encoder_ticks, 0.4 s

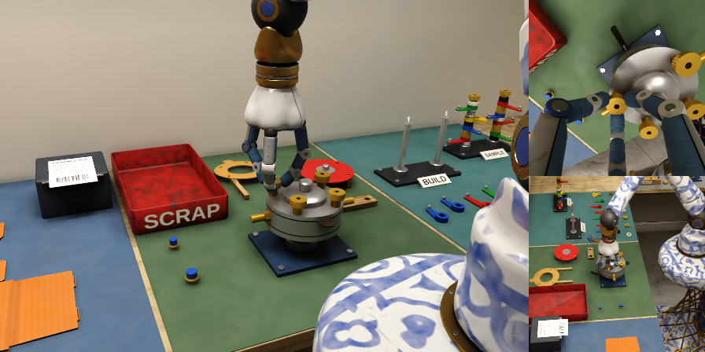R joints 39 34 48 116 -35 46 -166, 467 -6 120, 0 0 -100, -96 -26 0, 19, tips 0 -18 146, 15 9 146, -14 9 146. Torso joints 572. Base. Camera -65 379 429, 75 -52 -42, -56 -83 3
2496,2433,2592,3366,1646,2571,161,19,0,-18,146,15,9,146,-14,9,146,572,0,0,2048

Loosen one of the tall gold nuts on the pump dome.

2478,2417,2565,3368,1673,2559,262,22,0,-19,146,16,10,147,-16,9,146,572,0,0,2048
